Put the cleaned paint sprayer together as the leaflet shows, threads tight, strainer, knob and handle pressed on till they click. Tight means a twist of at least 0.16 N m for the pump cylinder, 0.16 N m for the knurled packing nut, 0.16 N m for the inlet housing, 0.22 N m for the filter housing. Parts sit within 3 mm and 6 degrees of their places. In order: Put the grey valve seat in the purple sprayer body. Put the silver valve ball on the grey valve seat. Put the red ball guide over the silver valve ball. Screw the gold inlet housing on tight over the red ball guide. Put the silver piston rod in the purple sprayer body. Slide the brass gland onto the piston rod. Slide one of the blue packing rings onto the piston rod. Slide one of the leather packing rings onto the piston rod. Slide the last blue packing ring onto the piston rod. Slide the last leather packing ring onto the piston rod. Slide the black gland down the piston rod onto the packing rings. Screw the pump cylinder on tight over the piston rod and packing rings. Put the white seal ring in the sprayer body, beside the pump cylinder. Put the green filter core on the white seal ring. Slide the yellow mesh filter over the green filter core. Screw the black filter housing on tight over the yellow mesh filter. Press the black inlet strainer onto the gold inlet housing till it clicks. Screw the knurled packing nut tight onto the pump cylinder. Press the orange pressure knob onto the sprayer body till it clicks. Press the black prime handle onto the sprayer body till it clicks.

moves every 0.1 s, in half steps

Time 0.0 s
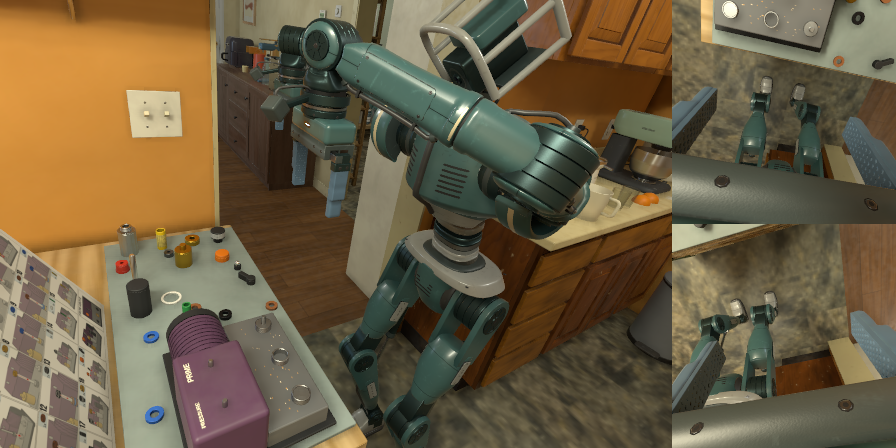C529 R479571484500600500450500587110e509517553 L499565383500600500452500588110e562531348

hold
R506500499
R518500498
R538500496
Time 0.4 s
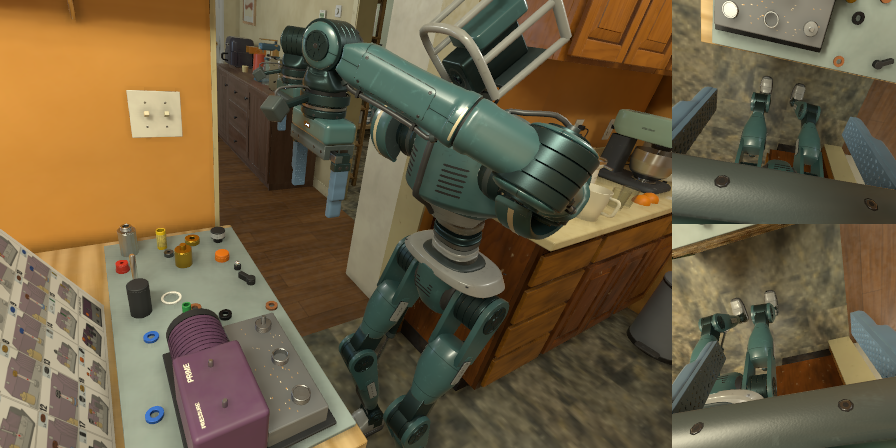C529 R481571484500600500450500587110e509517553 L499565383500600500452500588110e562531348

R560500496
R578500494
R586500493
R578500494500500500500
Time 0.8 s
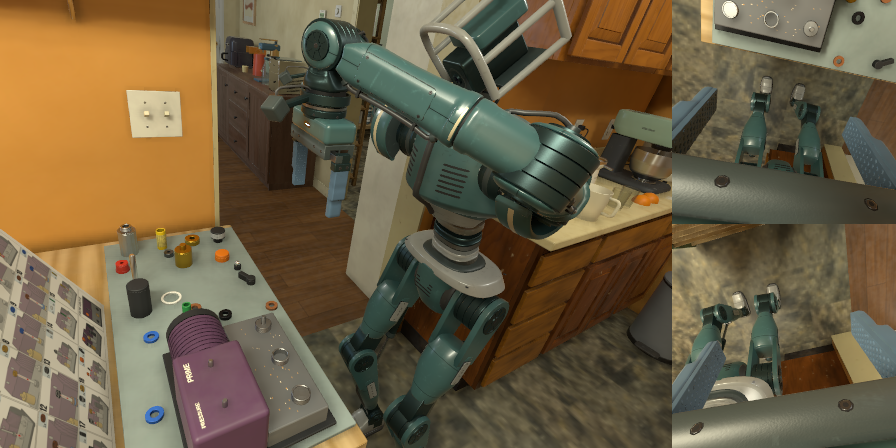C529 R497571483500600500450500587110e513516556 L499565383500600500452500588110e562531348

R564500493
R546500495
R530500497
R516498498
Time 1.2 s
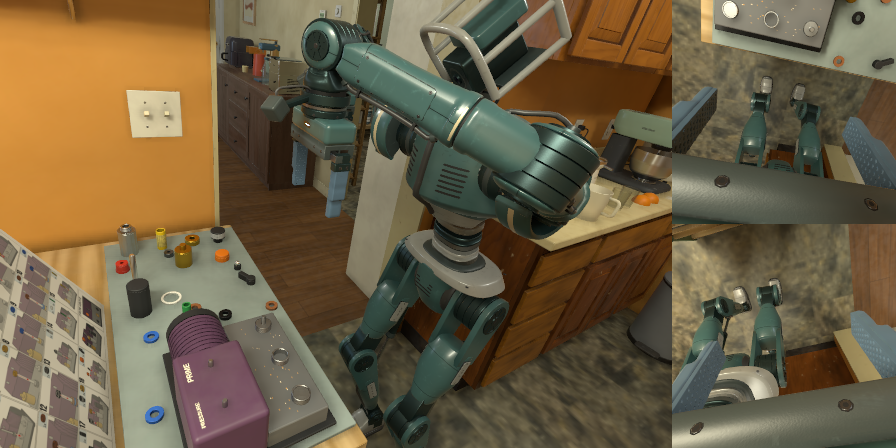C529 R506571482500600500451500587110e516515557 L499565382500600500452500588110e562531348

hold
hold
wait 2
L498500504504498500500
L497502512508496501500
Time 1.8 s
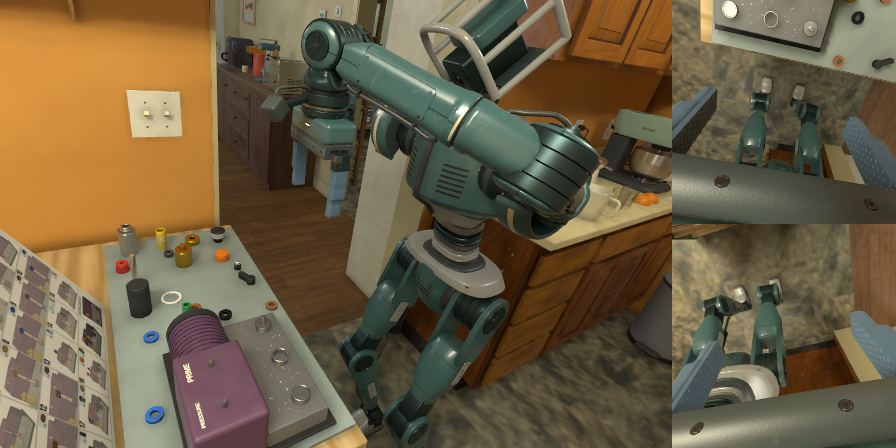C529 R507571482500600500450500587110e516515557 L499565383500600501451500587110e562531348

L496504523514494503500
L497504530518492502500e504502496
L494504539524488502500e506500495
L493500547530484503500e505504493
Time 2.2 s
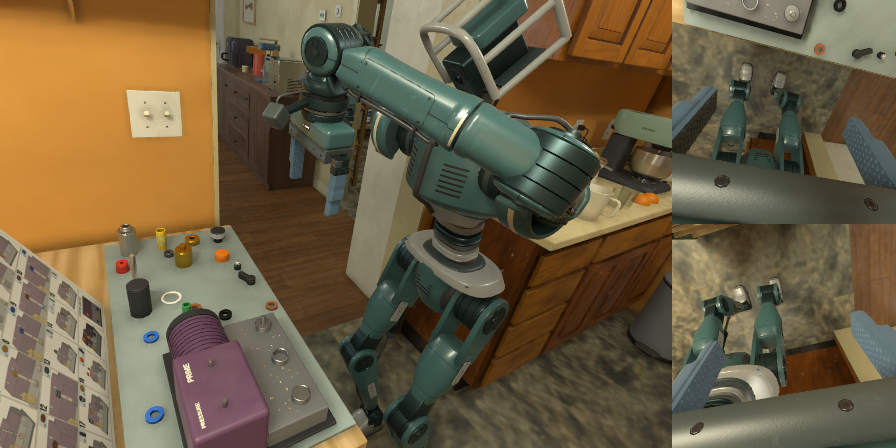C529 R507571482500600500450500587110e516515557 L498566389498599514446488583110e563532347

L492498555538480500500e505510491
L492490561544476497500e507510491
R500500500 L491482567548472495500e507512489
L487472572554468492500e511514487
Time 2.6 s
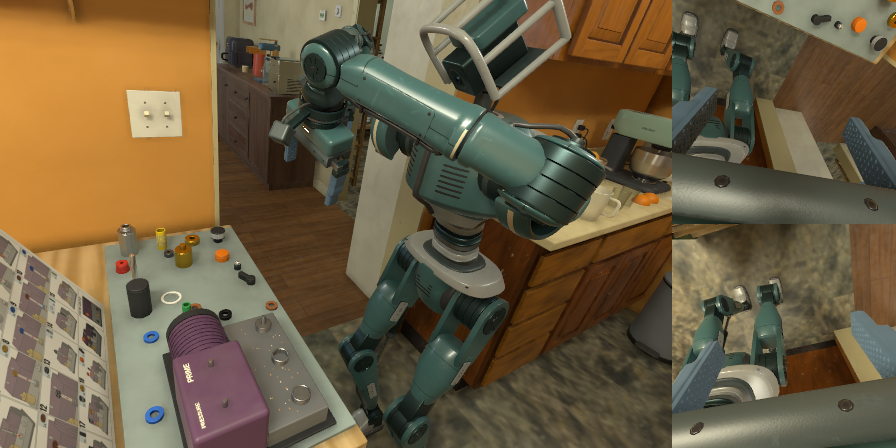C529 R506571482500600500451500587110e516515557 L497564400495592538435468569110e564534345

L485460572559464490500e509514487
L481448568565460483500e511516487
L478434561570456477500e511516487
L471424551575452468500e512518485
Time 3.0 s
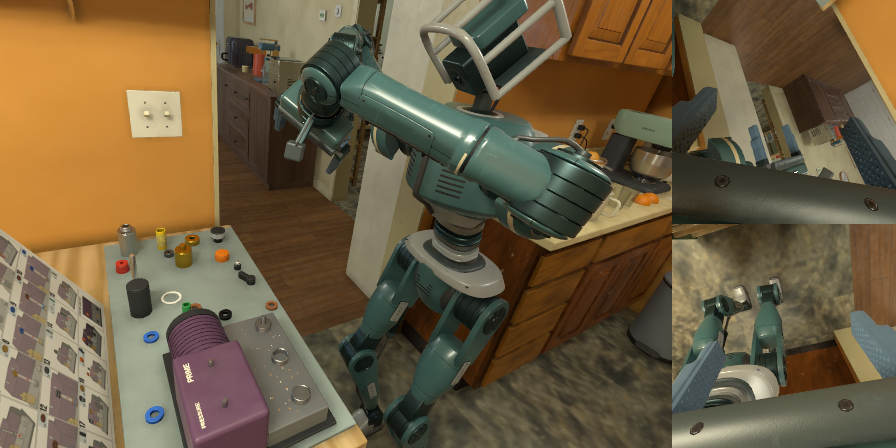C529 R507571482500600500451500587110e516515557 L492553416486564575415453523110e566537343

L464414536580450462500e512520485
L455406517584450455500e512520485
L447404495589450449500e514522484
L441406474592452440500e514522484
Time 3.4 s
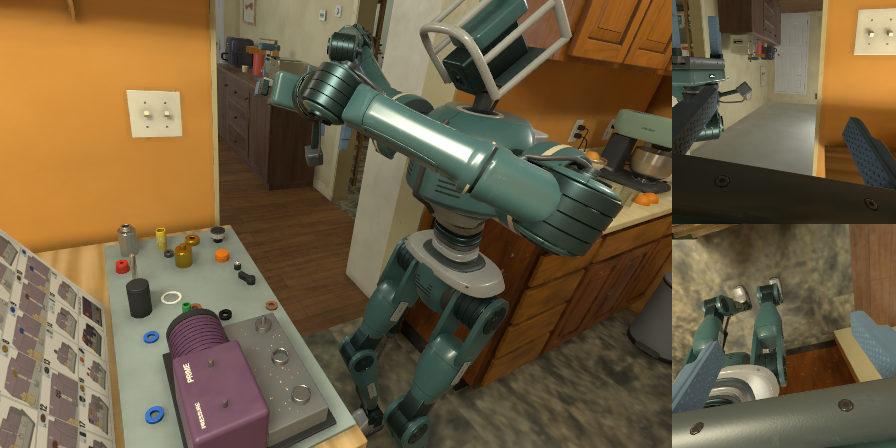C529 R507571482500600500450500587110e516515557 L483534421467519592406487469110e568541340

L433418451596454434500e511524487
L429432433597456428500e513522487
L429454421599462425500e511522489
L435474418601468423500
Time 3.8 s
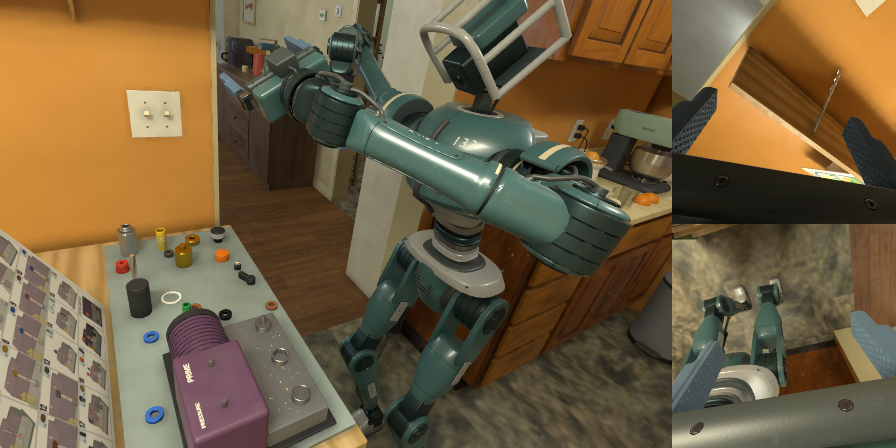C529 R507571482500600500450500587110e516515557 L469519408438482576431560459110e571545337

L437498420598474421500
L446516429598480421500
L456534444597484424500
L464550460595488424500
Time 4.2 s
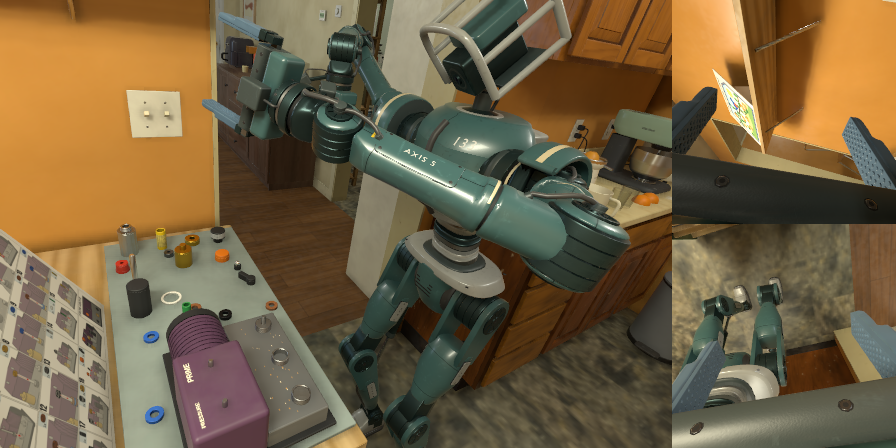C529 R506571482500600500450500587110e516515557 L459521394417478552477597505110e572549336

L471564471590492422500e496514500
L482582478588492419500
L496604476583486413500
L512618465575480410500
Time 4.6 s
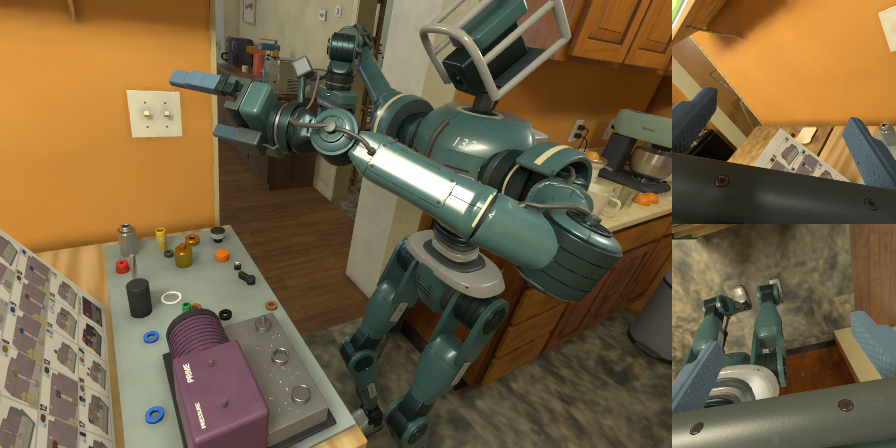C529 R506571482500600500450500587110e516515557 L454539387407506535531564571110e571552336

L529624451557474414500e515512490
L546620437540472419500e521514488
L559614428525470427500e529512485
L568606421515468432500e533508485
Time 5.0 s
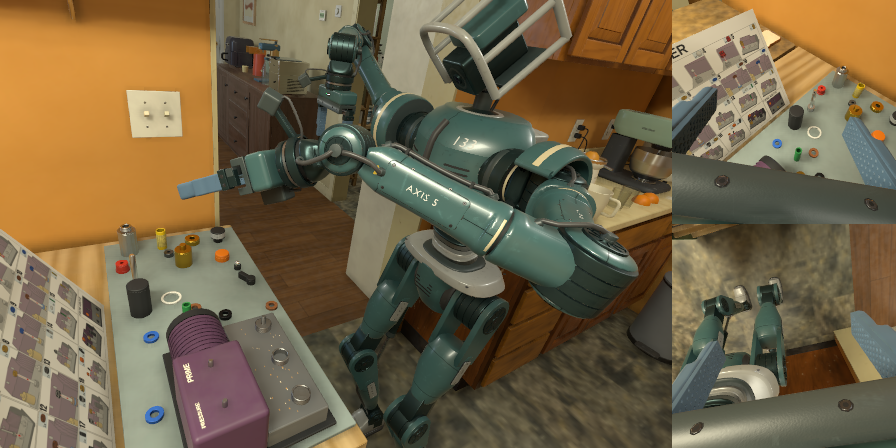C529 R507571482500600500450500587110e516514557 L463564375417549525536514592110e576555333

L578594416508468437500e531502487
L586586415504468441500e535504486
L590574418502470445500e531500489
L593564424501472448500e533504489
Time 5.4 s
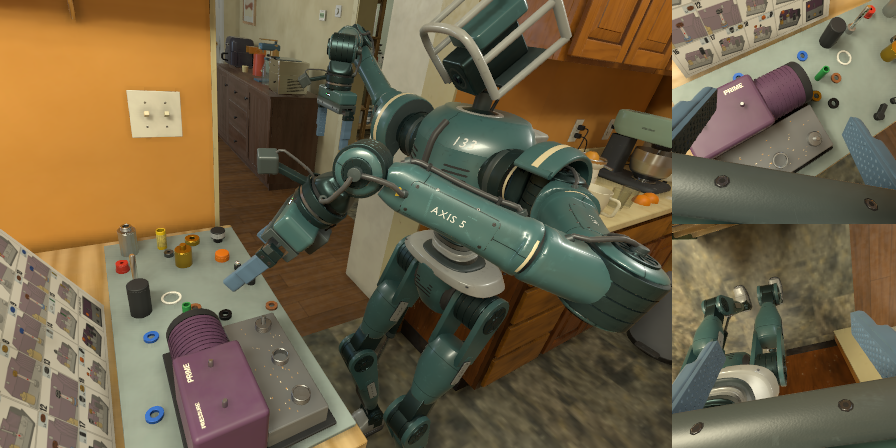C529 R506571482500600500451500587110e516515557 L480583358440579512516497599110e584556330

L594552432499472452500e529500491
L592544440497474456500e529504491
L589534447498476458500
L584526453498480462500
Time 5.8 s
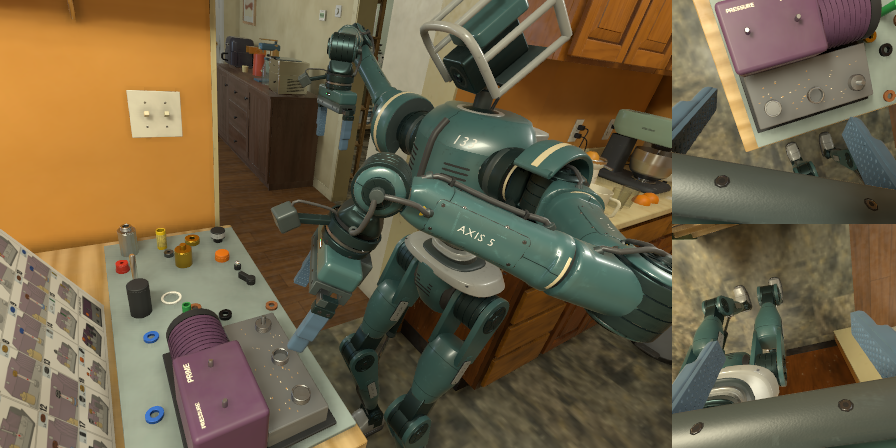C529 R507571482500600500450500587110e516514557 L498591347464593505498494600110e590557328

L576522460498482466500
L569514465499484470500
L559510472499486474500e516508496
L552508479498488478500
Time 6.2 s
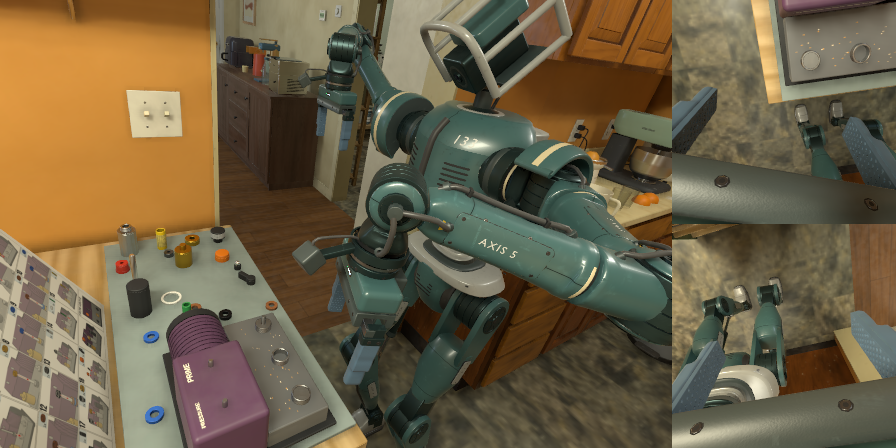C529 R507571482500600500450500587110e516514557 L514595339487599501483496599110e594557328

L543506484498490482500
L531502489499492486500
L521502492499496492500
L512502495500498496500
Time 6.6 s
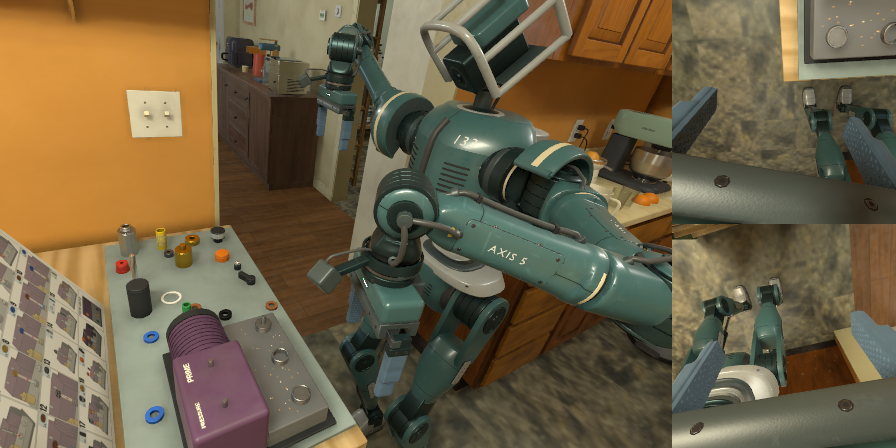C529 R507571482500600500450500587110e516514557 L522596336499600500476500597110e596557327

hold
hold
hold
hold
B502497497
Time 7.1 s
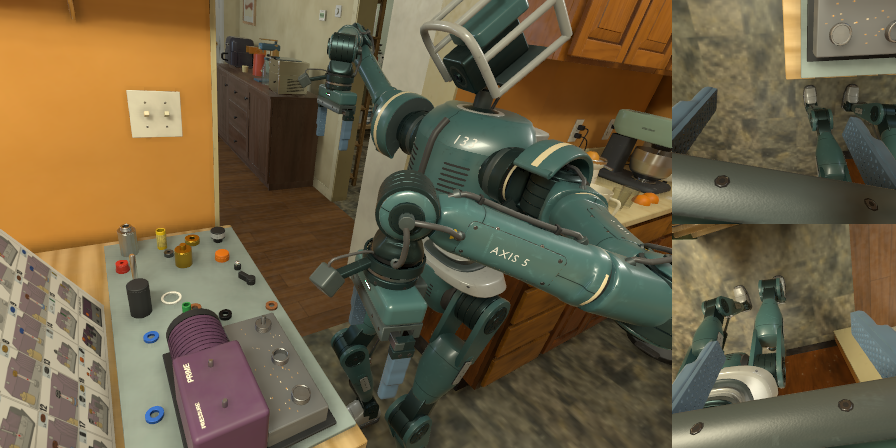C529 R507571482500600500451500587110e516514557 L523597335500600500476500597110e596557327

B504493492
B507488487
B509483483
B511479479
